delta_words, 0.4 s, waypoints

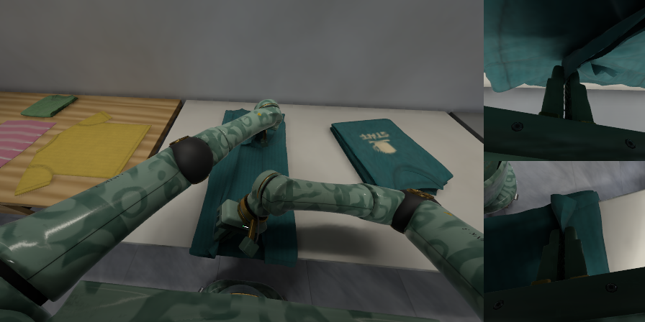R -57 456 107, -59 78 -22, -80 -59 6, 4. L 84 451 562, 2 72 69, -97 -15 18, 4. Base. Camera 488, 0 78 62, 100 0 0

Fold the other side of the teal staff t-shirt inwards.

R right 4 tipaway 0 open 22 L right 3 down 4 near 1 tipaway 0 open 22 B500500500
